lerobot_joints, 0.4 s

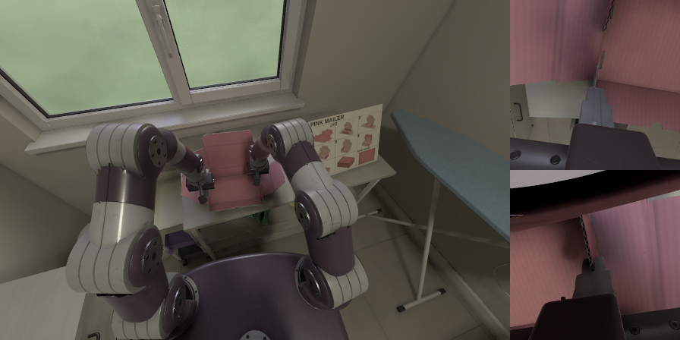R joints -13 39 25 83 -6 23 20, 528 -94 49, 19 0 -98, -3 -100 0, 2. L joints -9 19 27 105 -4 21 13, 439 137 103, 13 1 -99, 0 -100 -1, 0. Torso joints 638. Base. Camera 17 -11 758, 61 -9 -78, -14 -99 0
{"right_j1.pos": -12.7, "right_j2.pos": 38.6, "right_j3.pos": 25.0, "right_j4.pos": 82.7, "right_j5.pos": -6.4, "right_j6.pos": 23.4, "right_j7.pos": 20.0, "right_grip.pos": 2, "left_j1.pos": -8.7, "left_j2.pos": 19.2, "left_j3.pos": 27.3, "left_j4.pos": 104.8, "left_j5.pos": -4.4, "left_j6.pos": 21.2, "left_j7.pos": 12.8, "left_grip.pos": 0, "t1.pos": 638.4, "forward.pos": 0.0, "left.pos": 0.0, "turn_left.pos": 0.0}

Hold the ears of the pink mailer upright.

{"right_j1.pos": -12.7, "right_j2.pos": 39.3, "right_j3.pos": 24.9, "right_j4.pos": 82.2, "right_j5.pos": -5.9, "right_j6.pos": 23.8, "right_j7.pos": 19.3, "right_grip.pos": 0, "left_j1.pos": -7.3, "left_j2.pos": 30.0, "left_j3.pos": 22.7, "left_j4.pos": 92.4, "left_j5.pos": -0.9, "left_j6.pos": 31.5, "left_j7.pos": 8.4, "left_grip.pos": 0, "t1.pos": 638.1, "forward.pos": 0.0, "left.pos": -0.1, "turn_left.pos": 0.0}
